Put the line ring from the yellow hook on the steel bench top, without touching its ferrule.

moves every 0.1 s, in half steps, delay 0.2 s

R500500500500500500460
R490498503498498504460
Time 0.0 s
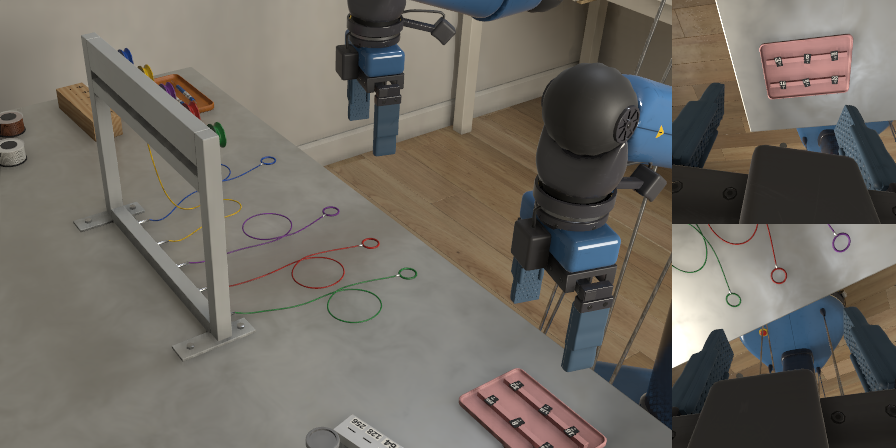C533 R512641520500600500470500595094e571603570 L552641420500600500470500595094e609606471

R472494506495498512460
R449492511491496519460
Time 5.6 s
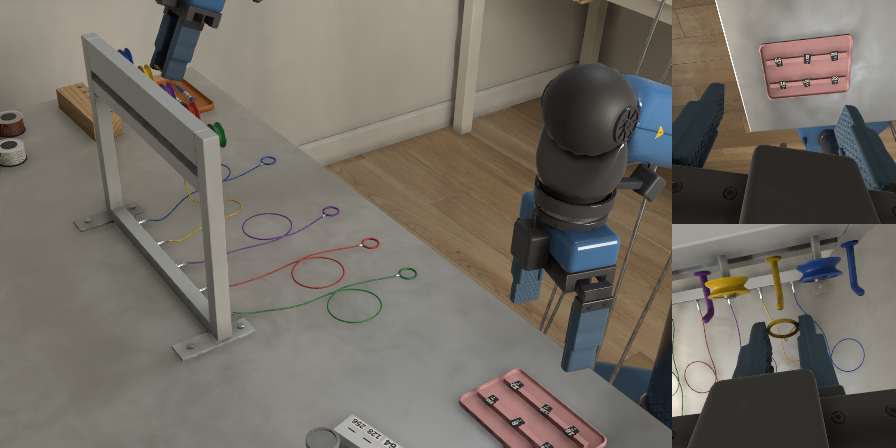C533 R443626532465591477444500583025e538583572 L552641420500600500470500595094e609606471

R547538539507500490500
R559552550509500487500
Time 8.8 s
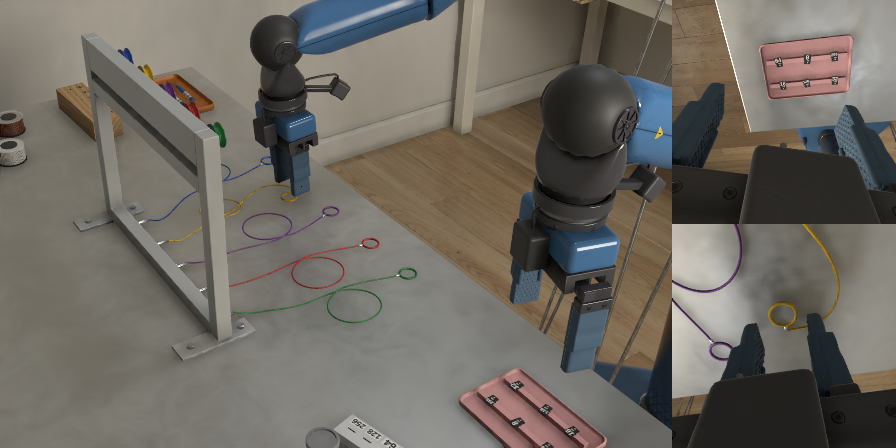C533 R484675550506600504443500582038e553596576 L552641420500600500470500595094e609606471

R513436509496500506500
R508456507498500504500
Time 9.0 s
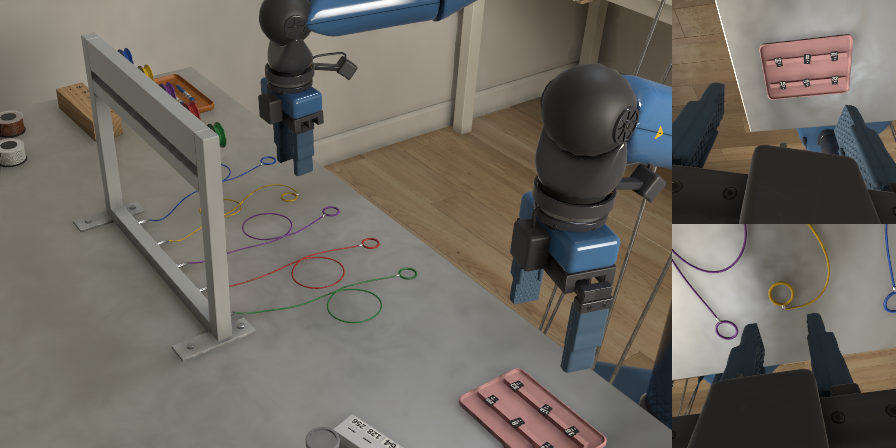C533 R486667551502600501443500582038e559601579 L552641420500600500470500595094e609606471

R504480502
hold
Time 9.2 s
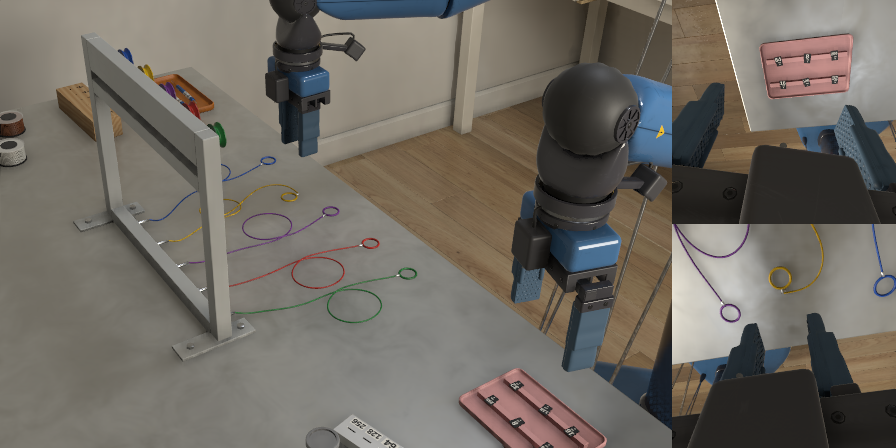C533 R487661552500600500443500582038e562602580 L553641420500600500470500595094e609606471

hold
hold
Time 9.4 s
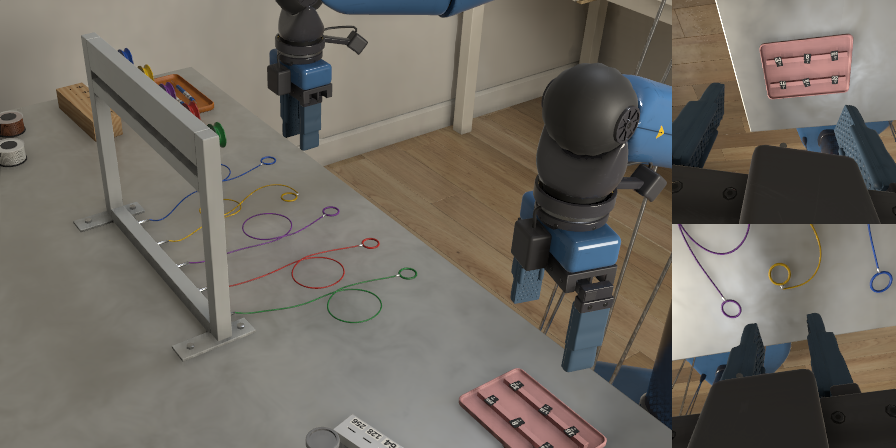C533 R487661552500600500443500582038e562602580 L552641420500600500470500595094e609606471

hold
hold
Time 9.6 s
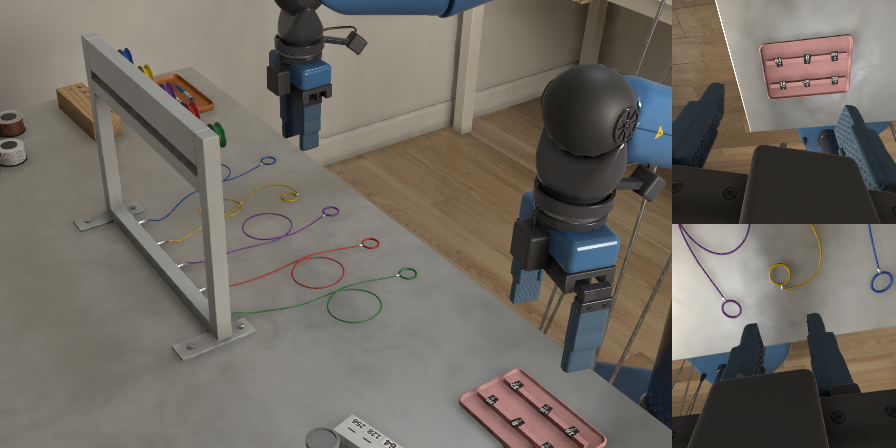C533 R487661552500600500443500582038e562602580 L552641420500600500470500595094e609606471

hold
hold
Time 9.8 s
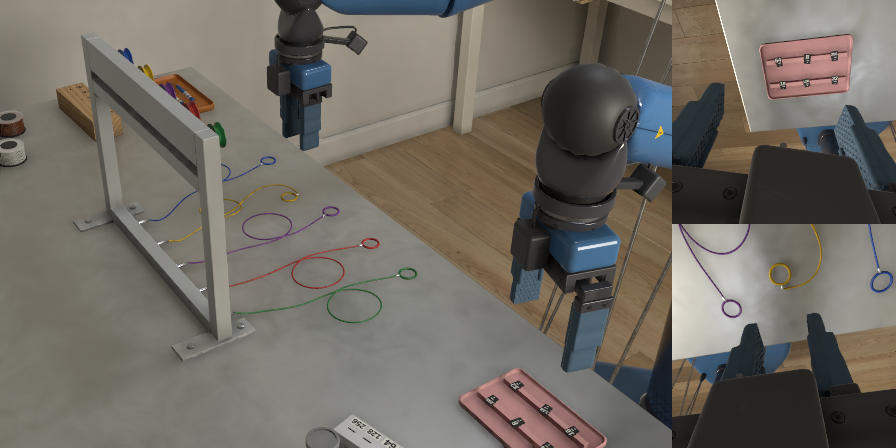C533 R487661552500600500443500582038e562602580 L552641420500600500470500595094e609606471

hold
hold
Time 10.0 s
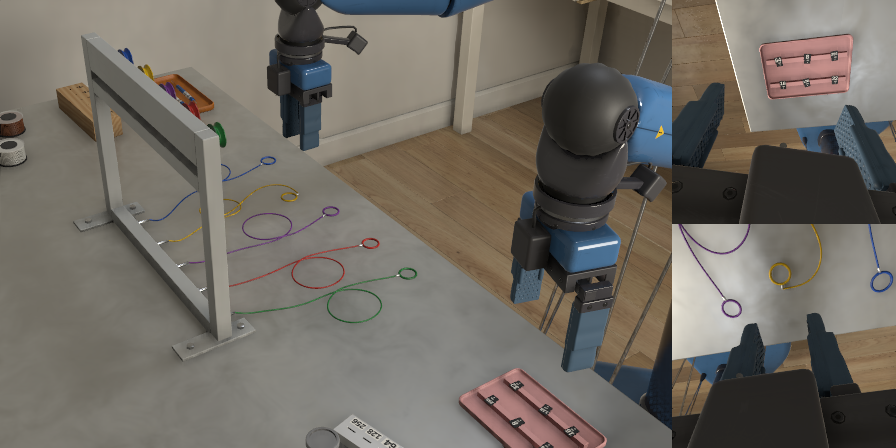C533 R487661552500600500443500582038e562602580 L552641420500600500470500595094e609606471

hold
hold
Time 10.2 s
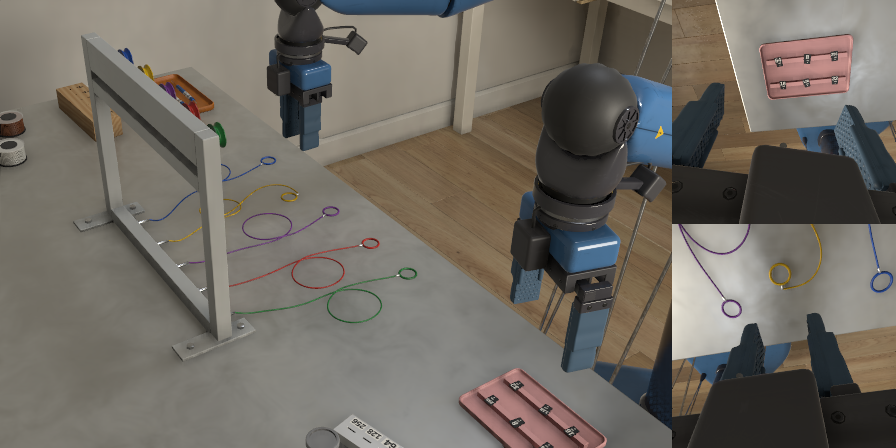C533 R487661552500600500443500582038e562602580 L552641420500600500470500595094e609606471

hold
hold
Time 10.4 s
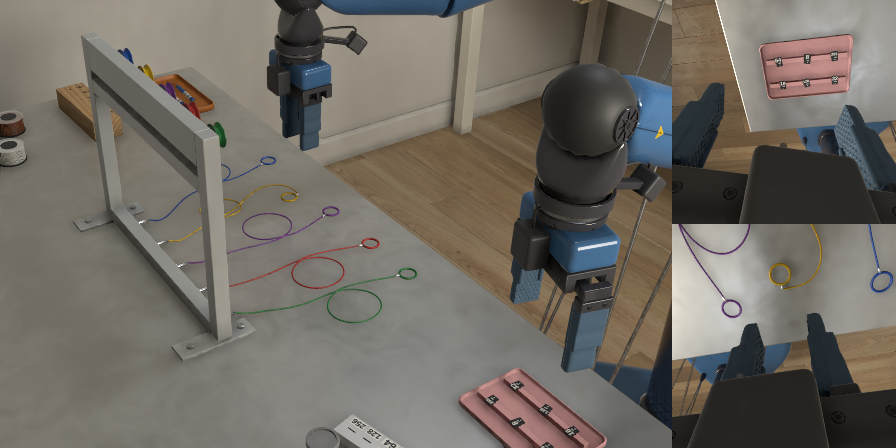C533 R487661552500600500443500582038e562602580 L552641420500600500470500595094e609606471

done
